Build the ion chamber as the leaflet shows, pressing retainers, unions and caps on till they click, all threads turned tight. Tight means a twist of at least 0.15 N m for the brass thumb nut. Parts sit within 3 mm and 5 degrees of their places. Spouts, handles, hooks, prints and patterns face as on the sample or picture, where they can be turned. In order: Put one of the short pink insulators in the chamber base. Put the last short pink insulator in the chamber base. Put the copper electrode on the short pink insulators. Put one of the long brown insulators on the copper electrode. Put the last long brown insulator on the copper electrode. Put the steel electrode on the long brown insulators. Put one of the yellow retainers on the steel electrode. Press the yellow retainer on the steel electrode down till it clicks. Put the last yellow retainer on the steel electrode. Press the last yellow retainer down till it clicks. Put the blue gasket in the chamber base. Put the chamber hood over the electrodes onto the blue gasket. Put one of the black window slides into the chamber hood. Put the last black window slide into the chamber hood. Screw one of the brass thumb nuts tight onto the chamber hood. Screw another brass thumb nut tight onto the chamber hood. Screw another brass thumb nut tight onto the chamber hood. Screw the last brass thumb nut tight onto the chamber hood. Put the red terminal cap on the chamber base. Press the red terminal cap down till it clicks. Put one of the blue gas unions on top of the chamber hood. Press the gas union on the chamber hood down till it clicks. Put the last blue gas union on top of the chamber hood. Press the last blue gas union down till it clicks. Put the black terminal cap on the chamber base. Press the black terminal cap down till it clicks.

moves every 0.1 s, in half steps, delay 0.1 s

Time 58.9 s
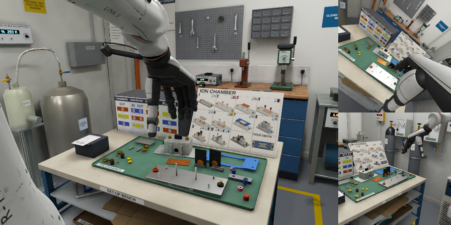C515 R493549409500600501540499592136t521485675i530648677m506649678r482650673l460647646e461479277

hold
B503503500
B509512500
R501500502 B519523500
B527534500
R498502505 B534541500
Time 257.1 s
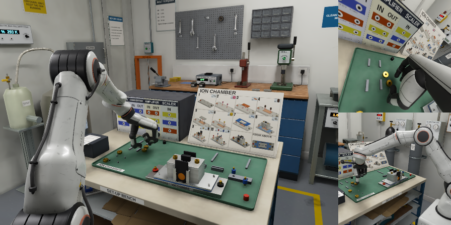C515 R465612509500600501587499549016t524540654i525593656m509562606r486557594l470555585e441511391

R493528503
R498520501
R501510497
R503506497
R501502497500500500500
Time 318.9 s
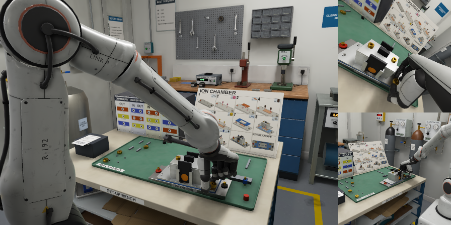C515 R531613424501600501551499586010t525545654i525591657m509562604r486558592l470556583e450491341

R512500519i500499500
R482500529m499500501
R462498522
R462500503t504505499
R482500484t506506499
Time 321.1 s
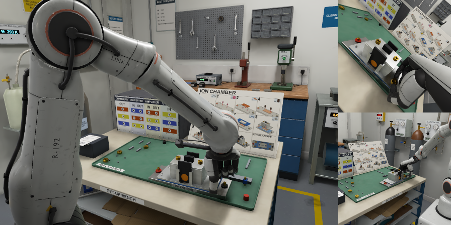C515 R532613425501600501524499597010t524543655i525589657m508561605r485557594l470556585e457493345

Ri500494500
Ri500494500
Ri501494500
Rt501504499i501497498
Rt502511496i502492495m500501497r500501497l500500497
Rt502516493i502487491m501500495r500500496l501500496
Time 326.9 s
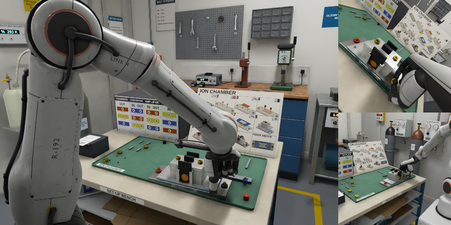C515 R532614425500600501529499596006t523546655i526583656m509562597r486557587l470556578e457493345

R500498500499530498500m500500496r500501496l500501497
R500498500500530500500m500500496r500501496l500501497
R500498500500530500500m500501496r500501496l500501497
R500498500499528498500
R500498500499528498500t504517493m500502498r499502498l500501498
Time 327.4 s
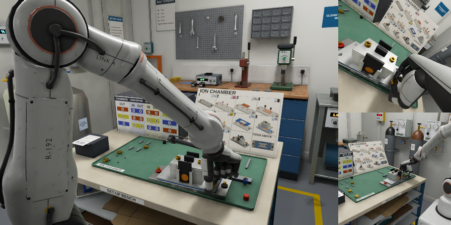C515 R532613425500600501553499585006t522546655i526583656m509562591r486558581l470558574e452492342

R500498500500528500500
R502498499500526500500
R502498499499524498500m500500499r500502499
R500498500499522498500
R500498500500522500500
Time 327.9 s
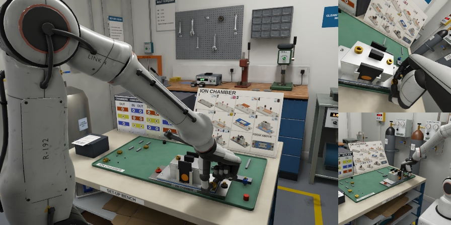C515 R532613425500600501571499570007t522546655i525584656m509564589r486561580l469559572e449491341

R502498499500514500500
hold
hold
Rt505514494i502489495
R499498498t502505498i501496498
R499498498498494501500t500499500i500501500
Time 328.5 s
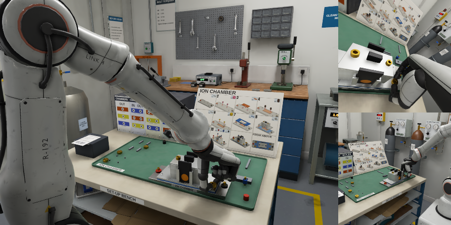C515 R532613425501600501577499564007t521546655i525584656m509564589r486561579l469559572e448491341

R499498498498484501500t500499500
R499498498500480500500t500498500i500501500
R501498497500478500500t500498500i500501500
R499498498500478500500
R499498498500476500500t500499500i500501499
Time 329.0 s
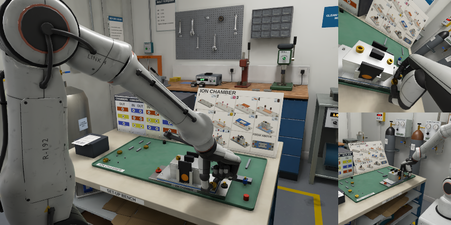C515 R532613425501600500567499574011t521543655i525587657m509564589r486561579l469559572e449491341

R500498500500472500500t500501500
R500498500500468500500t500501500
R500498500500462500500
R500500500500452500500t501500500i499501501m500499504r500499502l500499502
R500502500503456501500
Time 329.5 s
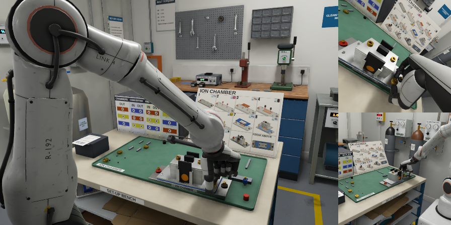C515 R532613425501600500543500590011t521543655i525588656m509564589r486561579l469559572e453492342

R502500499503474501500i500501500r500499502l500499502
Rr500499502l501500502
Rl501500501
hold
hold
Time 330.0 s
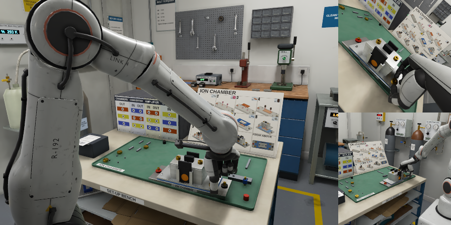C515 R532613425501600501524499597011t522543655i525589656m509563593r486559583l469558575e457493344

R498500501
R499500503501498502500t503504500i500498501m499499513r500498511l501497510
Rt502506500i500496501
Rt502501499i500496500
Ri500495500
Rt502503498i501497498m500501500l500501500
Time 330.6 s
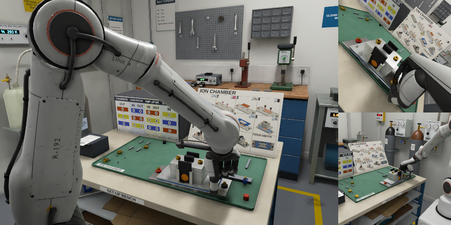C515 R532613425500600501523499597008t523544656i525587657m509561605r486557594l470555585e458493345

Rt502511496i502492496m500501497r500500496l501501497
Rt502517494i502487493m500500495l501501496
Rt502517493i502486493r500500496
R498498501500502500500t502517493m500500495r500500496l501501496
R500498500500512500500i503486493m500500496r500500496
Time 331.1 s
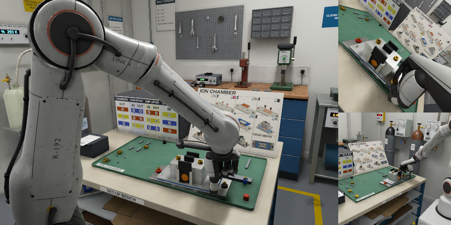C515 R532614425500600501523499597007t523545654i525584656m509562600r486557590l470556581e458493345

R500498500499524498500m500500496r500500496l500501497
R500498500499528498500m500500496r499501496l500500497
R500496500500528500500m500500496r499501496l500501497
R500498500498528501500m500500496r500501496l500501497
R500498500497528499500t504516493m500501496r500501497l500501497
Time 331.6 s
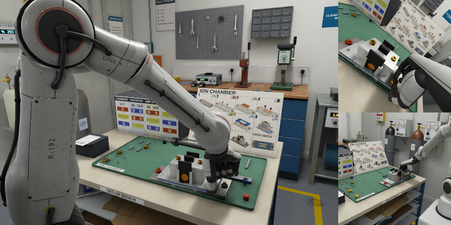C515 R532614425500600501542499591006t522546654i526584656m509562594r486558584l470557576e454492343

R500498500499528498500
R500498500499530498500m500502498r499502498l500501498
R500498500499528498500
R500498500499524498500
R502496499500524500500
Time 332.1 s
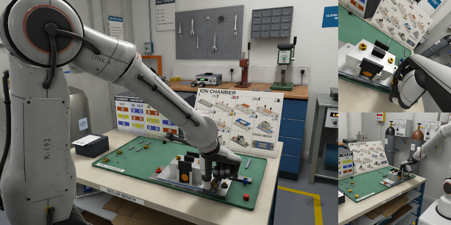C515 R532614425500600501564500577006t521546654i527583655m509564589r486560580l469559572e450491341

R502496499500524500500
R502498499499522498500t507516494r500501499
R502496499499514498500
hold
hold
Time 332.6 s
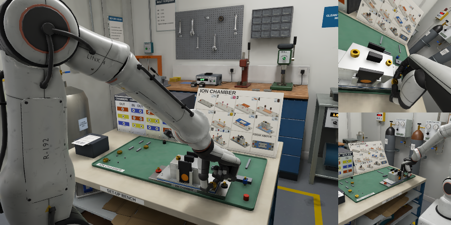C515 R532614425500600501577499564006t520546654i527583655m509564589r486560579l469559572e448491341

Rt508516493i501488494
Rt507512495i501491496
Rt502504499i500497499
R499498498t500499500i501500500
Rt500499500i501501500
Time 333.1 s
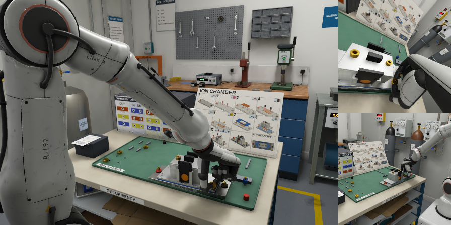C515 R532613425500600501577499564007t520546655i526583656m509564589r486561579l469559572e448491341

Rt500499500i500502500
Rt501498499i500502499
hold
hold
R500498500500498500500
R500498500500490500500t502501501i499502501m500498507r500497504l500499502
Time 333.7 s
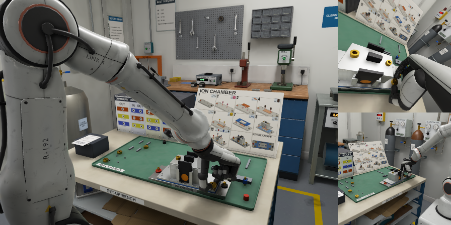C515 R532613425500600501577499564011t520543654i527586655m509564589r486561579l469559572e448491341

R499498498500484500500t503501501m500497510r500497509l501497508
R499498498500480500500i498502501m500498511r500497509l501498506
R500496500500478500500t502501500m500500508r500499504l502497505
R500496500500478500500m500501506r500500503l501498504
R500498500500474500500m500500503r500500503
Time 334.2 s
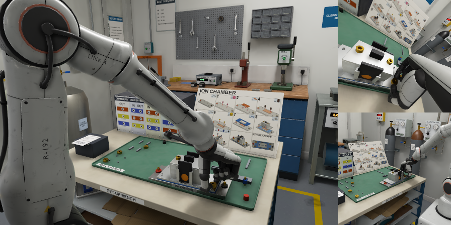C515 R532613425500600500567500574010t523543655i525589656m509561601r486557588l470556579e449491341

R499498498503470501500t501500500m500500502
R500498500503468501500r500500503l500501502
R500498500502466499500
R500500500500458500500m500501501r500500502l500501502
R500502500500456500500
